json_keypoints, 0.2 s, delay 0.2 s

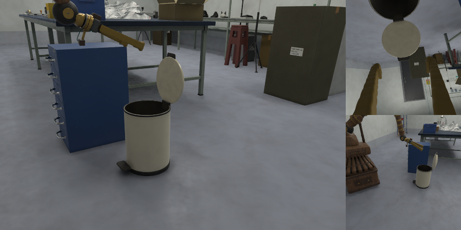R 584 879 672, 61 67 -42, -73 68 0, 140. Camera 1044 -331 809, -20 91 -36, 98 22 2
{"arm": {"points": [510.2, 798.4, 722.2, 642.8, 824.2, 671.6, 525.2, 932.8, 672.0]}}

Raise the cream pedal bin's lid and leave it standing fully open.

{"done": true}
